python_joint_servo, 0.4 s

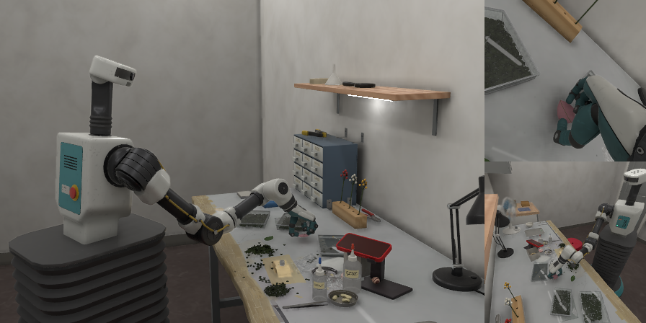R joints 47 -1 67 -20 -75 31, 673 -278 15, 0 0 -100, 85 -52 0, 18, tips 17 23 107, 17 68 108, 6 44 67, -9 41 60, -21 40 54. Torso joints 234. Camera -672 -1320 656, 69 69 -20, 70 -71 -3
arm.servo_j([0.828, -0.012, 1.174, -0.345, -1.304, 0.548])
arm.gripper.move(0.018)
arm.move_thumb(0.017, 0.023, 0.107)
arm.move_index(0.017, 0.068, 0.108)
arm.move_middle(0.006, 0.044, 0.067)
arm.move_ring(-0.009, 0.041, 0.060)
arm.move_little(-0.021, 0.040, 0.054)
torso.move(0.234)

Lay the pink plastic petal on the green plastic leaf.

arm.servo_j([0.822, -0.016, 1.196, -0.340, -1.316, 0.531])
arm.gripper.move(0.003)
arm.move_thumb(0.017, 0.025, 0.106)
arm.move_index(0.018, 0.063, 0.107)
arm.move_middle(0.006, 0.045, 0.066)
arm.move_ring(-0.010, 0.041, 0.059)
